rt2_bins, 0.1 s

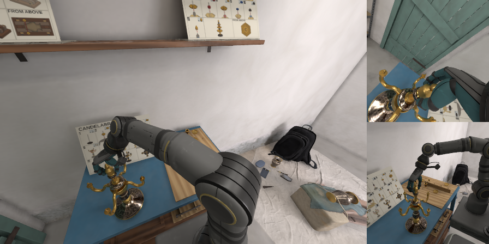R 366 291 288, 0 -2 -100, 23 97 -2, 30, tips 12 18 105, 20 61 105, 5 60 105. Base. Camera 21 128 707, 76 -29 -59, -36 -93 0

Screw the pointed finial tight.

0 128 128 128 129 129 169 160 128 128 128 128 128 128 128 128 128 128 128 128
